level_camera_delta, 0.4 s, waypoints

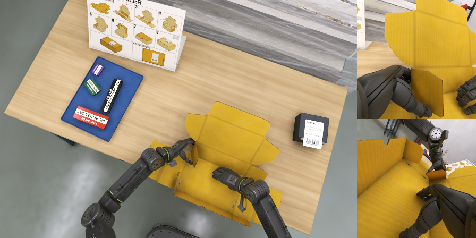R 203 1353 119, -1 100 2, -83 -2 55, 81, tips 14 -9 102, 18 89 104, 3 92 105, -11 90 102, -24 88 86. L 77 1329 235, 72 64 -27, -34 -2 -94, 70, tips 13 1 105, 18 -81 105, 3 -81 105, -11 -83 102, -24 -82 89. Base. Camera 2165, 1 96 28, 100 -1 0

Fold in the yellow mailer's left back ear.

R501510498499500500491t502502501i500500500m501494502r500500500l500500500 L496505489538500483499t499499499i500502502m500500500r500501500l501500500 B500500500
